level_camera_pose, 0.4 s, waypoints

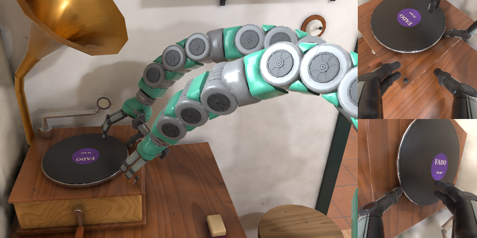R -185 666 991, -55 82 -14, -79 -57 -21, 65, tips 0 -39 146, 12 43 147, -12 43 147. L -109 654 847, -44 83 34, 61 0 79, 67, tips 0 43 146, 12 -42 147, -12 -42 147. Camera 837, 0 52 86, 100 0 0
R454666498445582486421443479065t500500500i500500500m500500500 L473664462456583534561500579067t500500500i500500500m500500500

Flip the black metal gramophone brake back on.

R464662500444582486421443480088t500487500i500509500m500509500 L478648458456583534561500579087t500510500i500490500m500490500
